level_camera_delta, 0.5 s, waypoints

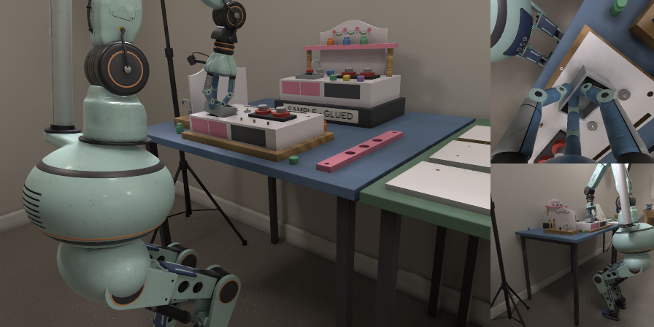R -102 193 1108, -24 97 -3, 64 18 75, 0, tips 0 -9 146, 6 6 145, -5 6 145. Base. Camera 1060, -2 32 95, 100 7 0

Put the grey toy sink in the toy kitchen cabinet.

R502497500500501499510t500519489i482485485m516485486 B500500500
